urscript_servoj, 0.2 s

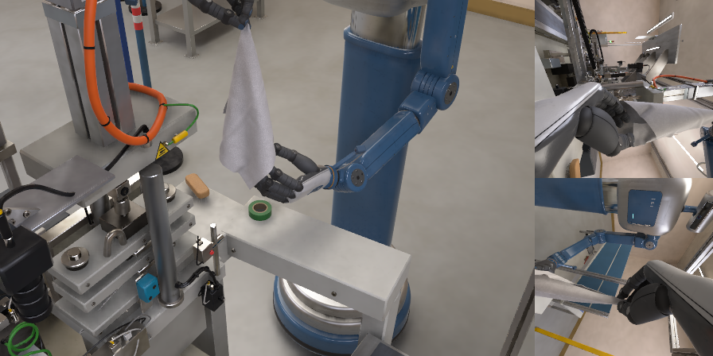R joints 73 22 -51 76 130 -91 -132, 727 61 543, 12 86 -50, -99 16 4, 0, tips 22 67 173, 31 81 179, 6 66 175, -18 70 173, -39 73 155. L joints -4 4 -7 86 151 -36 -28, 699 102 194, 34 -76 56, -94 -33 12, 25, tips 21 -43 177, 30 -90 178, 6 -90 178, -18 -90 173, -39 -92 155. Torso joints 881. Camera 1650 828 1087, -62 -47 -63, -60 80 -1
servoj([1.2685, 0.3805, -0.8873, 1.3283, 2.2656, -1.5911, -2.2953]) # right
rq_move(255) # right
set_thumb([0.022, 0.067, 0.173]) # right
set_index([0.031, 0.081, 0.179]) # right
set_middle([0.006, 0.066, 0.175]) # right
set_ring([-0.018, 0.070, 0.173]) # right
set_little([-0.039, 0.073, 0.155]) # right
servoj([-0.0639, 0.0643, -0.1137, 1.5039, 2.6311, -0.6270, -0.4821]) # left
rq_move(208) # left
set_thumb([0.021, -0.043, 0.177]) # left
set_index([0.030, -0.090, 0.178]) # left
set_middle([0.006, -0.090, 0.178]) # left
set_ring([-0.018, -0.090, 0.173]) # left
set_little([-0.039, -0.092, 0.155]) # left
set_torso([0.881])

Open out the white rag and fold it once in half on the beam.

set_thumb([0.026, 0.090, 0.162]) # right
set_index([0.029, 0.061, 0.171]) # right
set_middle([0.006, 0.062, 0.173]) # right
servoj([-0.0597, 0.0627, -0.1203, 1.5207, 2.6238, -0.6056, -0.4740]) # left
rq_move(209) # left
set_thumb([0.021, -0.043, 0.176]) # left
set_index([0.030, -0.089, 0.178]) # left
set_middle([0.006, -0.089, 0.178]) # left
